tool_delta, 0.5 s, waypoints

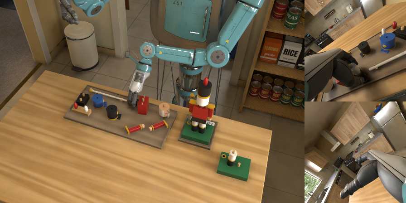R -196 531 878, 81 10 -58, -59 10 -80, 96, tips 15 -12 123, 21 106 124, 4 106 125. L -88 1034 975, -15 99 3, 21 0 98, 43, tips 15 -18 124, 21 -76 125, 4 -76 125. Base. Camera 1972, 0 73 68, 100 1 0

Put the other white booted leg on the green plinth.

R500500500 L500500505500500500489t500494500i500505500m500505500 B500500500
